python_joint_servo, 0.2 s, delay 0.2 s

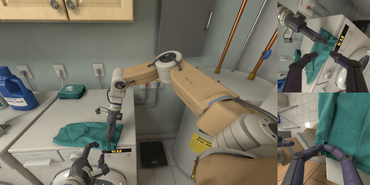R joints 106 32 -120 81 -54 38 -165, 427 -203 30, -17 43 -89, 62 -65 -44, 0, tips 0 -9 144, 0 7 144. L joints 36 4 -69 114 -6 -67 68, 374 -129 74, 59 -65 -48, -62 2 -79, 30, tips 0 23 146, 0 -23 147. Torso joints 458. Base. Head -45 31. Camera 89 -65 499, 60 -60 -52, -70 -71 0
right.servo_j([1.841, 0.565, -2.097, 1.422, -0.934, 0.670, -2.883])
right.gripper.move(0.000)
right.move_thumb(0.000, -0.009, 0.144)
right.move_index(0.000, 0.007, 0.144)
left.servo_j([0.626, 0.067, -1.205, 1.992, -0.105, -1.162, 1.192])
left.gripper.move(0.030)
left.move_thumb(0.000, 0.023, 0.146)
left.move_index(0.000, -0.023, 0.147)
torso.move(0.458)
base.move(0.000, 0.000, 0.000)
head.move(-0.780, 0.549)

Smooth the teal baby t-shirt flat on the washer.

right.servo_j([1.873, 0.592, -2.096, 1.461, -0.958, 0.666, -2.871])
right.move_thumb(0.000, 0.006, 0.137)
right.move_index(0.000, -0.015, 0.132)
